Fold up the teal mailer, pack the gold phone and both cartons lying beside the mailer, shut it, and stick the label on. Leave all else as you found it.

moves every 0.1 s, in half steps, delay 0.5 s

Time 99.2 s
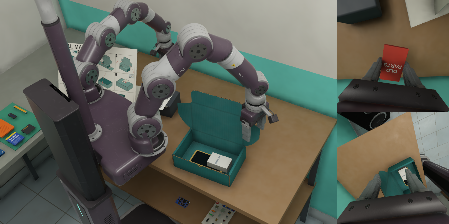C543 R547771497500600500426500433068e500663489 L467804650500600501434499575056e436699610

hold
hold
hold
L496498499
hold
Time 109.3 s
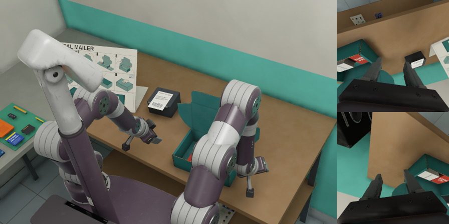C543 R547794475531581549406533504059e526678441 L453794529526581553447467578060e422688465

R527466547507440508500 L530468543496562491500
R527468547507440508500 L530466543496562489500
R527472549506438509500 L532470543496564489500
R525474554508436510500 L537474547496566489500
R524484562507442508500 L545484550498560489500
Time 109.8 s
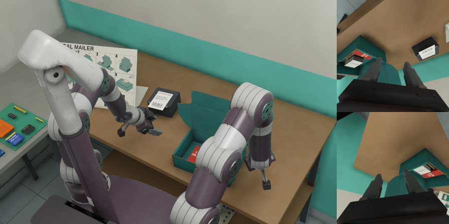C543 R551789483510579560408530476059e533676435 L457789536546580539474470592060e421682483

R522494568505452507500 L550494551498550491500
R514498548503472505500 L538498534499530494500
R502498519504490501500 L516496512
L502492498503502496500
R497494495
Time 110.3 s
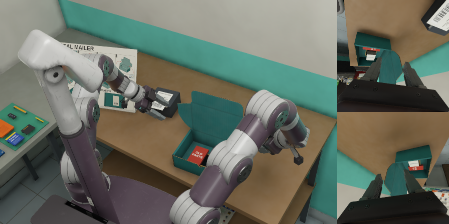C543 R557781497468575558434526430059e542684434 L466781549565576501528475592060e420687502

hold
hold
hold
L500498498
R498496500 L500498498
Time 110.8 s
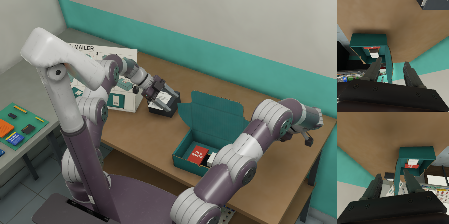C543 R560780507453573550451526417059e546697440 L473780556566573483549474583060e423699510

R500498500
hold
hold
L500498498
R489506502 L505506495
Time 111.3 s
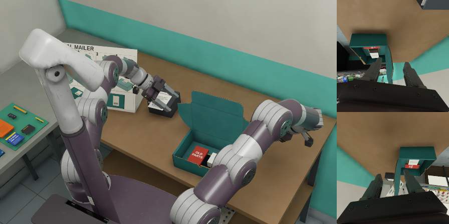C543 R561781507453573550451526417059e546697440 L474781557567573484549474583060e423700510

R471528512 L519528488
R459542520 L528544481
R461542518 L527542479
R470530506500500500469 L517530479500500500468
R479514492 L503514478
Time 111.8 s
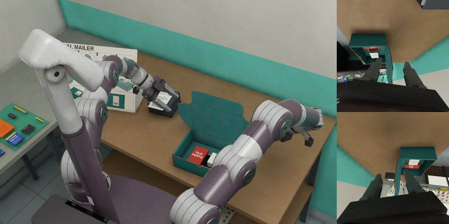C543 R561781508453573550451526417059e546698441 L474781557567573484549474583060e424700510

R487502483500500500460 L492502480502500500460
R488500477500500500472 L486500479502498500472
R490500480 L488500481
L494500491500500500500
hold
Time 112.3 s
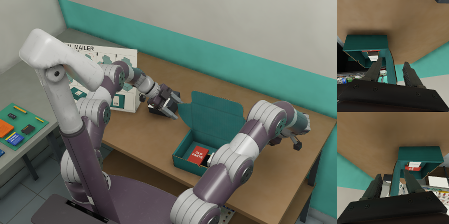C543 R552790512453573550451526417055e544702445 L480790553566573483549474583043e428704510

R498498498
R495498495502508500500 L497498495500492498500
R490500490505528505500 L495500487498474491500
R485502485508544510500 L492504480494458489500
R479504481508550512500 L491504476494450489500
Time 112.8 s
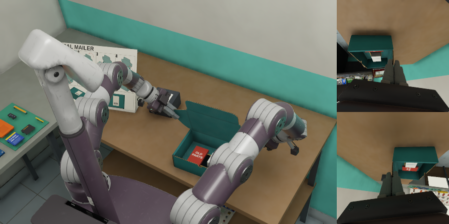C543 R550791508453573550451526417006e543699444 L478791548567573484548474584006e427702509

R479506483508550512500 L493506474494450489500
R479506485508550512500 L498506473495450487500
R476506487508550512500 L501506474493450486500
R475506491506550511500 L503506474492450488500
R475506493506550509500 L505506475494450489500
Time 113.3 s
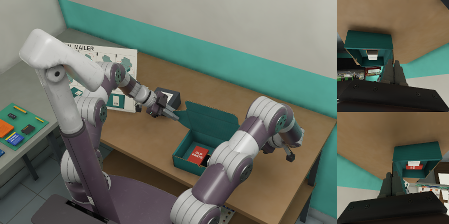C543 R548791506461569561435526428006e543695442 L477791547572569495532474591006e425698507

R475506495508550510500 L507506475494450489500
R476506497508550510500 L511506478495450487500
R477506501508550512500 L513506478495450487500
R477506501508550512500 L515506479492450488500
R476506505508552510500 L516506481492450488500
